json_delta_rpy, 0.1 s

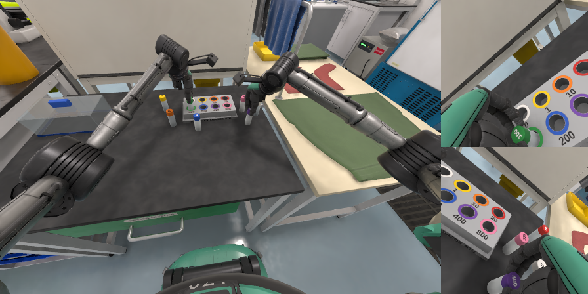R 602 -200 893, -1 0 -100, 100 0 -1, 17, tips 15 31 125, 23 62 125, 6 64 125, -10 43 56, -22 42 51. L 684 35 910, -1 1 -100, -100 0 1, 17, tips 15 -29 124, 24 -62 125, 6 -60 126, -10 -43 56, -22 -42 51. Base. Head -8 42. Camera 154 -12 1250, 61 -10 -78, -14 -99 2

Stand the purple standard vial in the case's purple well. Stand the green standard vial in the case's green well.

{"right": {"grip": 0.02}, "left": {"position": {"x": -0.1, "y": 0.0, "z": -2.1}, "grip": 0.02}}
